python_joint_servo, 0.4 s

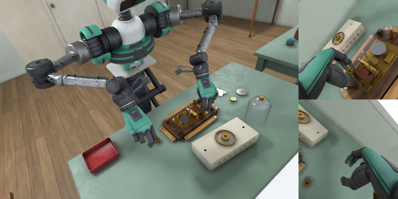R joints 113 64 -105 105 68 -60 49, 577 -270 149, 0 -1 -100, 100 0 0, 38, tips 15 20 124, 23 74 125, 6 73 125, -10 40 66, -21 39 59. L joints 109 38 -114 105 60 -47 60, 547 58 65, -1 0 -100, -92 38 1, 15, tips 13 -29 124, 25 -60 126, 6 -60 125, -10 -41 57, -21 -40 52. Torso joints 219. Base. Camera 965 -426 674, -68 35 -64, 56 81 -16
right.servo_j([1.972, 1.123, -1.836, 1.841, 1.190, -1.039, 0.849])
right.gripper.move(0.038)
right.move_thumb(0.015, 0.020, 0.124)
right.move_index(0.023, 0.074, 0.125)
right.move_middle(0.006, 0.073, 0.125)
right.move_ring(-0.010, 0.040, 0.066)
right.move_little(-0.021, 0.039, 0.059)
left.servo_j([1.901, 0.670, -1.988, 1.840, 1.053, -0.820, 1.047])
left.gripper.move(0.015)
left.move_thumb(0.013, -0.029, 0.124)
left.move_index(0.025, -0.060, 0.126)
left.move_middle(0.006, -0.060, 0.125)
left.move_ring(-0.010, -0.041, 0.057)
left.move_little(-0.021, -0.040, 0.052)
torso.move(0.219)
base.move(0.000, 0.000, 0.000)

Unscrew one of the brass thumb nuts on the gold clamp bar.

right.servo_j([1.973, 1.123, -1.836, 1.841, 1.190, -1.040, 0.849])
left.servo_j([1.849, 0.433, -1.914, 1.749, 0.996, -1.430, 1.898])
left.gripper.move(0.000)
left.move_thumb(0.019, -0.046, 0.119)
left.move_index(0.022, -0.048, 0.122)
left.move_middle(0.005, -0.052, 0.122)
left.move_ring(-0.010, -0.042, 0.056)
